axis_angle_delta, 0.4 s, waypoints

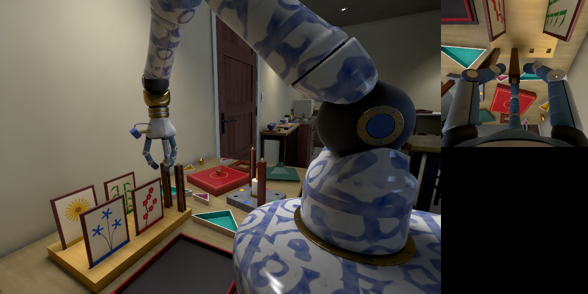R 548 -84 173, 0 0 -100, 87 -50 0, 36, tips 0 -26 147, 23 13 147, -23 14 147. Base. Camera 93 342 364, 49 -84 -23, -87 -49 -3

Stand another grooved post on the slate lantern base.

position: -0.1 0.0 -7.5; rotation: 0.20 -0.97 -0.14 0.1; gripper: 3.6; thumb: 0.0 0.0 0.0; index: 0.0 -0.1 0.0; middle: -0.1 0.1 0.0
